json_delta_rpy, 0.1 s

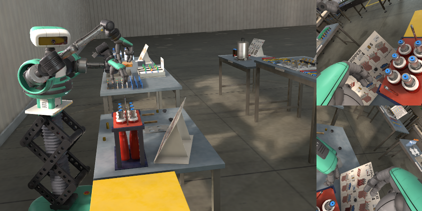R 536 -146 556, 0 -1 -100, 58 82 0, 38, tips 15 20 124, 24 73 125, 6 74 125, -10 40 66, -22 39 60. L 459 -40 415, 1 -1 -100, -95 31 -1, 58, tips 15 -10 124, 23 -83 126, 7 -83 125, -10 -41 65, -22 -39 58. Base. Camera 1014 -1834 799, -17 94 -28, 99 16 -5

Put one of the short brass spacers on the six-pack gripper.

{"right": {"position": {"x": -10.1, "y": 8.2, "z": -18.9}, "rotation": {"roll": -0.1, "pitch": 0.0, "yaw": 1.6}}, "left": {"position": {"x": -5.4, "y": 21.2, "z": 5.4}, "rotation": {"roll": 0.1, "pitch": 0.0, "yaw": 0.4}, "ring": {"ring_x": 0.2, "ring_y": -0.4, "ring_z": 0.9}}}
